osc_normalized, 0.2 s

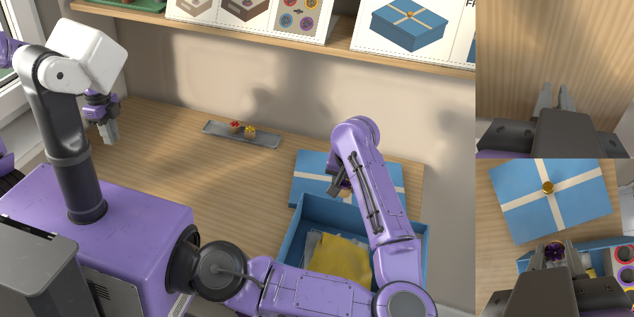R 460 -397 146, 38 0 -93, 0 -100 0, 34. L 439 257 112, 1 -9 -100, -100 0 -1, 16. Base. Camera -329 -423 841, 72 28 -64, 37 -93 1

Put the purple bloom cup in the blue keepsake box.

[-0.152, -0.230, -0.002, 0.000, 0.000, 0.000, 0.40, 0.000, 0.000, 0.000, 0.000, 0.000, 0.000, 0.66, 0.000, 0.000, 0.000]
